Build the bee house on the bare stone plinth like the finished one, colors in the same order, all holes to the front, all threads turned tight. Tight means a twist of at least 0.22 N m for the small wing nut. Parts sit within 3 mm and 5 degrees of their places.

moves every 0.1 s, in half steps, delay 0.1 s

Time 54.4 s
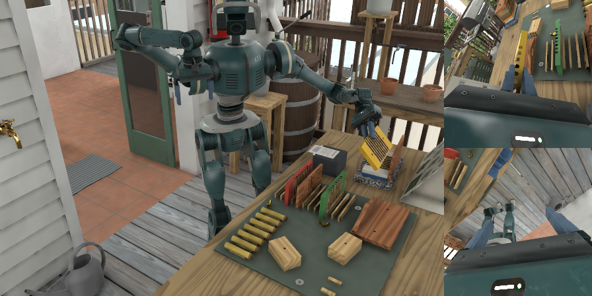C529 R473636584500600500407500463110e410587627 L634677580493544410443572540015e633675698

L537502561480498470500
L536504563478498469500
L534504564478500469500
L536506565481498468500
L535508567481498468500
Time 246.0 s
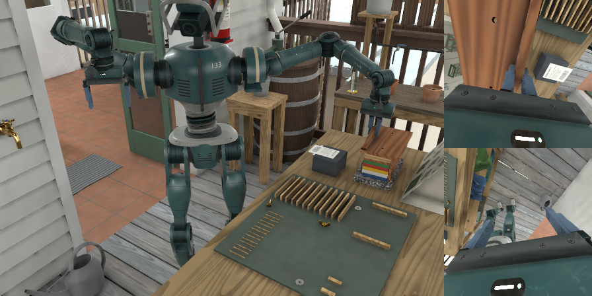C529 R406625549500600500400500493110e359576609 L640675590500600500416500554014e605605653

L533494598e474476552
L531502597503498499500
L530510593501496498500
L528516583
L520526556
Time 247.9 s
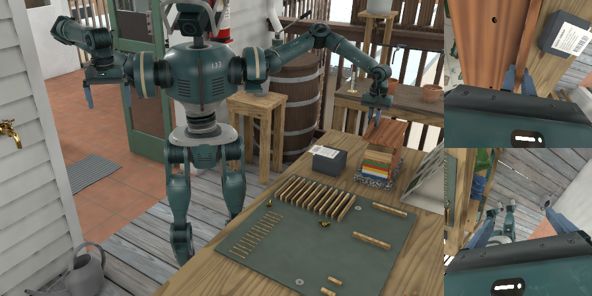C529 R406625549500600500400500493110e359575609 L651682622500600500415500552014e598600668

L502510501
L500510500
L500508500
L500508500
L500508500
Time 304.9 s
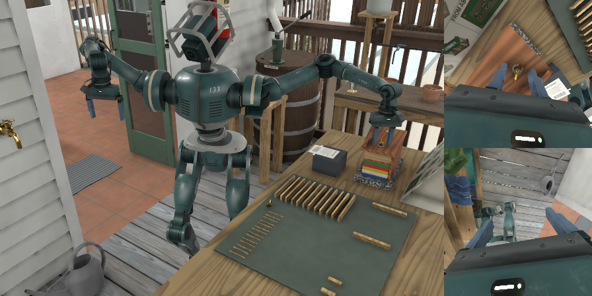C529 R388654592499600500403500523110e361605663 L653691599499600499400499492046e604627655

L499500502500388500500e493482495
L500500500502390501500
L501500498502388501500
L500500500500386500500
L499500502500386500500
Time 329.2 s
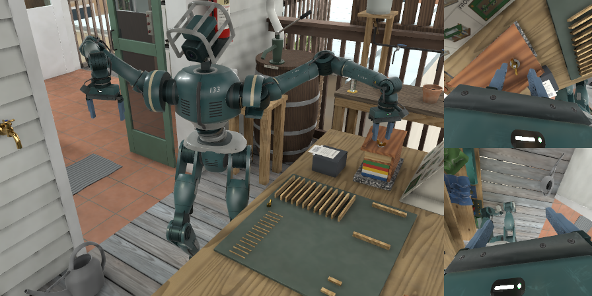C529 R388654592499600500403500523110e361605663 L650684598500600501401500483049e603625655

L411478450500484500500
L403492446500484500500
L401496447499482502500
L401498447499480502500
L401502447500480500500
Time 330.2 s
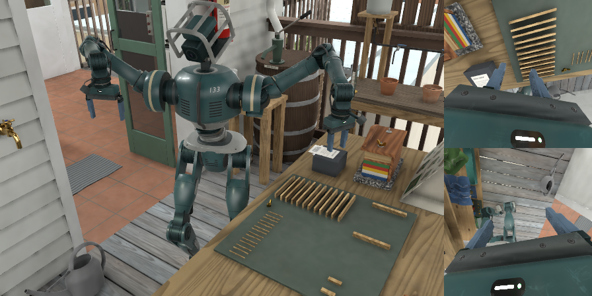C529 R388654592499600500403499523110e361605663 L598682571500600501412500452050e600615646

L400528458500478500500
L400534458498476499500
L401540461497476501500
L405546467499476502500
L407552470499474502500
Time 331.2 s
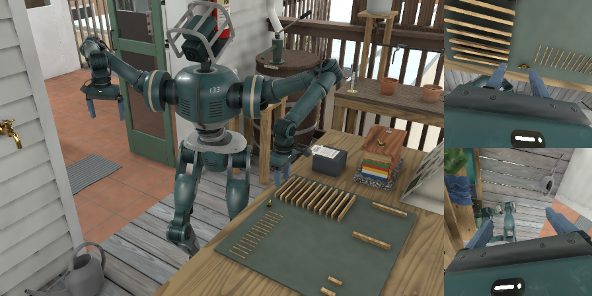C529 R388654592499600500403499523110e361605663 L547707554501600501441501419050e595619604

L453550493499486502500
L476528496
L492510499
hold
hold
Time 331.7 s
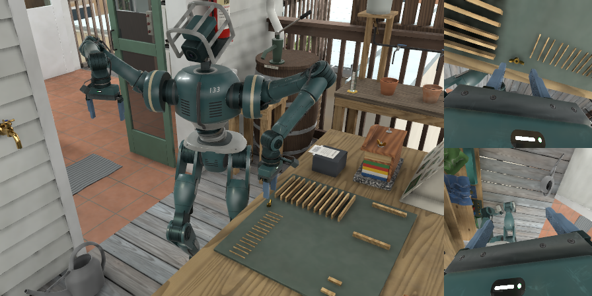C529 R388654592499600500403500523110e361605663 L539716553500600500449500414050e585617592

L501500498
hold
L500510500500498500500
L500528504500496500500
L500542504500496500500
L498544504
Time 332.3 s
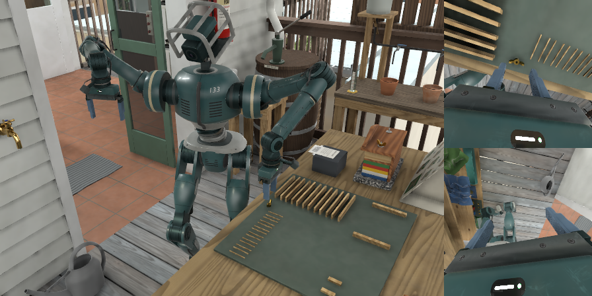C529 R388654592499600500403500523110e361605663 L539719553500600500450500414050e585618591

L499540502499498502500
L500536500
L500528500
hold
L500504500
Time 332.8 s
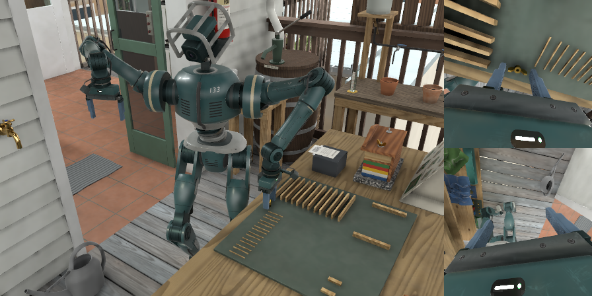C529 R388654592499600500403500523110e361605663 L539729554499600500451500413050e582621585

hold
L500500500500500500460
L500498500500500500460
L500498500500500500460
L500500500500500500490
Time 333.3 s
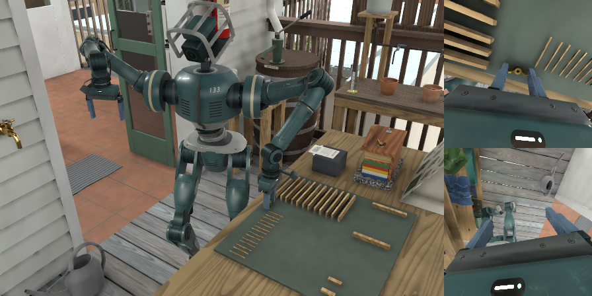C529 R388654592500600500403500523110e361605663 L539730553499600500451499413040e582622585

L500500500500500500490
L500500500500500500490
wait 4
L500474500
L506450500500498500500
L533438503501492498500
L564438503501482498500
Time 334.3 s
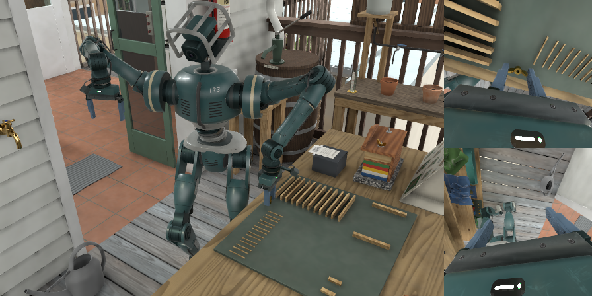C529 R388654592500600500403500523110e361605663 L539724553499600500452499413039e584619589

L586450506500476500500
L602460510500472500500
L605466514503470499500
L607464514503468499500
L608464517501466498500
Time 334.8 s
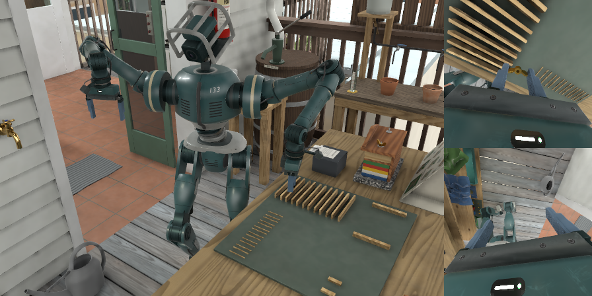C529 R388654592500600500403500523110e361605663 L562711555499600500472499404039e599621611

L609464520501466498500
L610464522501466498500
L609466524501466498500
L606466527501464498500
L606466531501462498500
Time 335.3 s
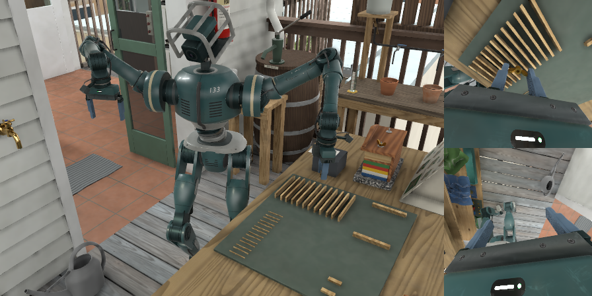C529 R388654592500600500403500523110e361605663 L590702561499600500502500400039e600614628

L604466537501462498500
L599468537501462498500
L596468540503462499500
L594470544502462501500
L588472548500462500500
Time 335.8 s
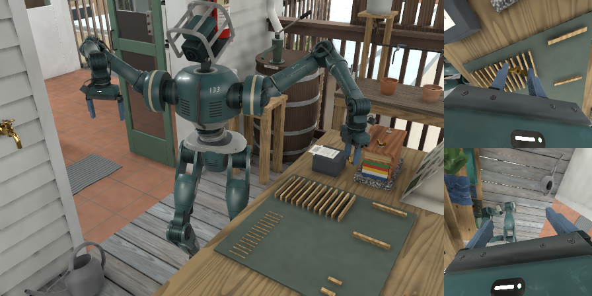C529 R388654592500600500403500523110e361605663 L618692570499600500538500407039e598610637

L587474552501460498500
L583474554501460498500
L576476556500462500500
L573478559500462500500
L570480562501462498500
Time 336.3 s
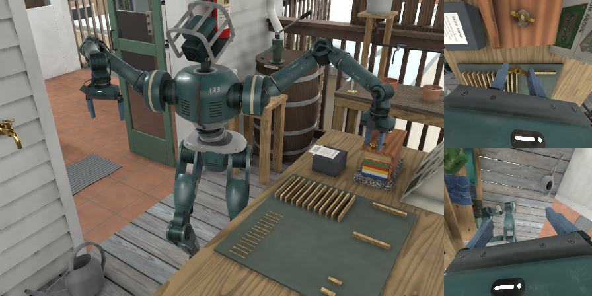C529 R388654592500600500403500523110e361605663 L641685584499600500568500427039e597609642

L565482566503462499500e505508513
L562484569502460501500
L557486571500460500500
L553486574500462500500
L548486577501462498500
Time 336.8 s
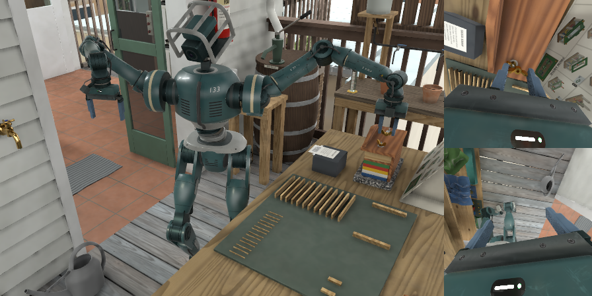C529 R388654592499600500403500523110e361605663 L658680603499600500590500457039e598611646

L543490579502462501500
L540492582502462501500
L535496577500464500500
L525508560501474498500
L513520540503484499500
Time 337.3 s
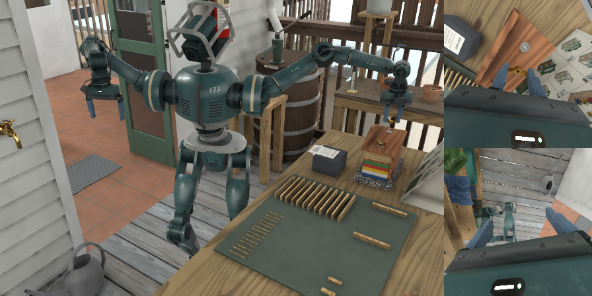C529 R388654592500600500403500523110e361605663 L670678624499600499600501490039e600615649

L506518518
L502508505500498500500
L500500500
hold
hold
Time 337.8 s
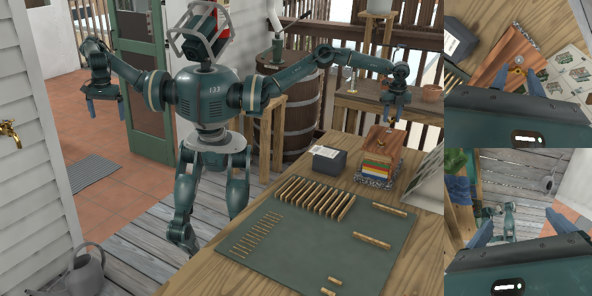C529 R388654592500600500403500523110e361605663 L672681629500600500600500498039e601616651

L500504500
L500510500
L499512502
L501512503501500498500
L501510503
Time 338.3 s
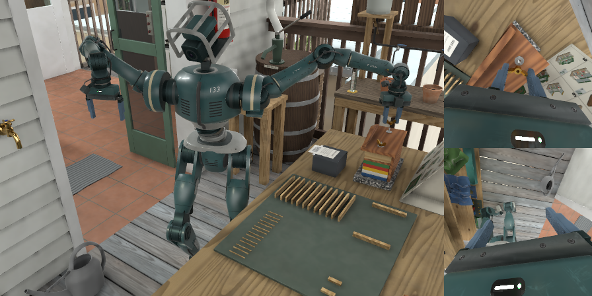C529 R388654592499600500403500523110e361605663 L672682629500600500600500498039e601617651

L502510501499500497500
L500512500
L499512502
L501510503
L501510503e501508507
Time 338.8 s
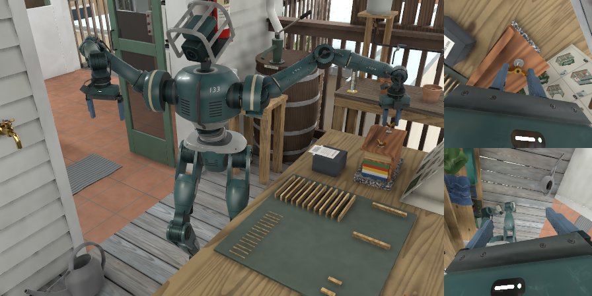C529 R388654592499600500403500523110e361605663 L672685630501600500600499498039e601617652

L500512500
L500512500
L500512500
L500512500
L500510500
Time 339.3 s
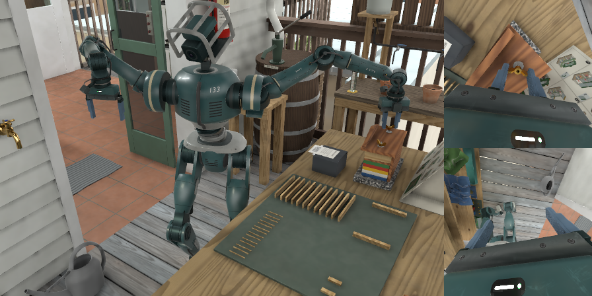C529 R388654592500600500403500523110e361605663 L672689630501600500600499498039e601619653

L500510500
L500510500
L498508499
hold
L500500500
L500500500500500500500
hold
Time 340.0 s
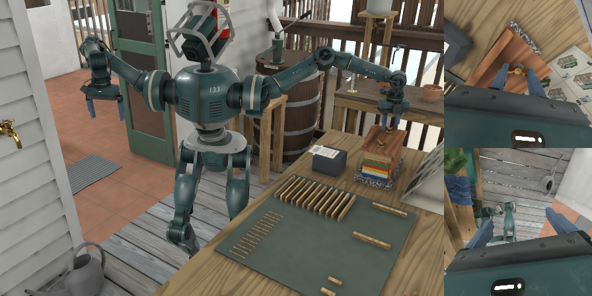C529 R388654592499600500403500523110e361605663 L672690630502600500600498498039e602619653

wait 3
L499502497500520500500
L499502497500542500500
L499502497500572500500
L499502497501598498500
L499502497501612498500
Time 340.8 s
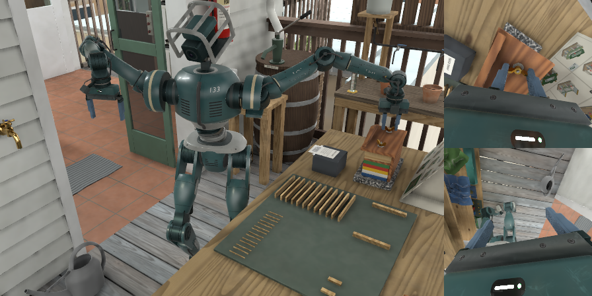C529 R388654592499600500403500523110e361605663 L672690630501600500595499469039e602620654

L499502497501614498500
L499502497500612500500
L499500497500614500500
L500500496500612500500e505522515
L499500497503614499500
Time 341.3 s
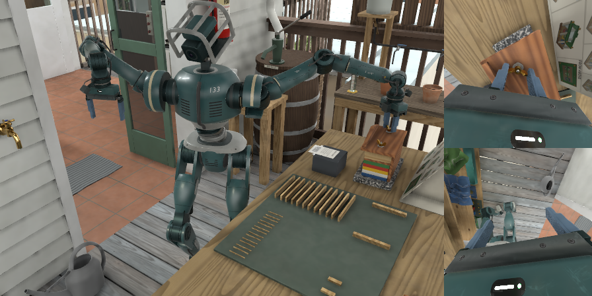C529 R388654592499600500403500523110e361605663 L672690630502600499522499402039e602624658

L499500497503612499500
L499500497503614499500
L500500496501612498500
L499500497501614498500
L499500497503612499500
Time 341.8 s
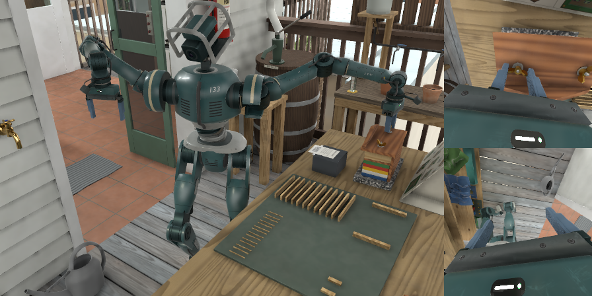C529 R388654592499600500403500523110e361605663 L672691630501600499426501432039e603629661

L499500497503614499500e503520508
L499500497501614498500
L499500497501614498500
L499500497501614498500
L499500497501604498510
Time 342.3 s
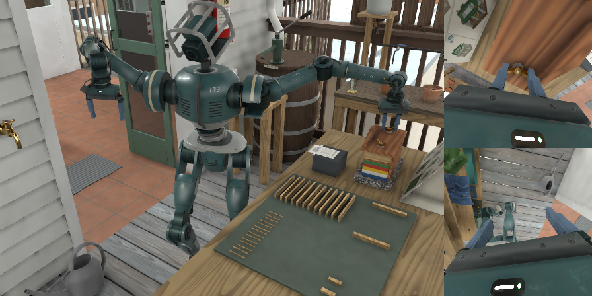C529 R388654592499600500403500523110e361605663 L672691630501600500405501530039e604633663

L499500497500566500507
L500500500500524500500
hold
L500500500500492500500
L500500500498456499500
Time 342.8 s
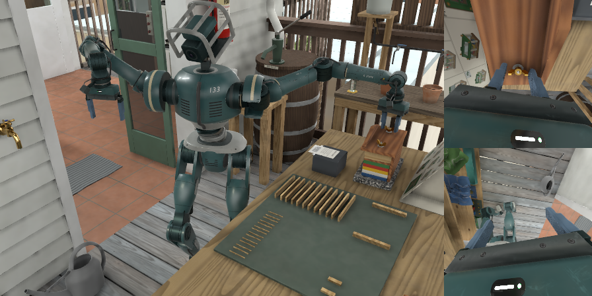C529 R388654592499600500403500523110e361605663 L672691630501600500431501572046e604634663

L500500500497418501500
L502500501499398502500e498494495
L501500498499394502500
L501500498498394499500
L500500500498394499500
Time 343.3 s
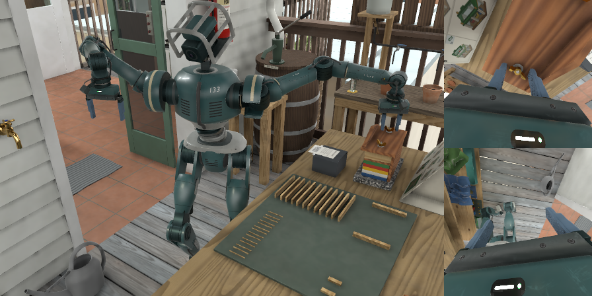C529 R388654592499600500403500523110e361605663 L672691630501600500401501510046e604632662

L499500502497394501500
L502500501499396502500
L502500501499396502500e500494494
L500500500498396499500
L499500502498396499500
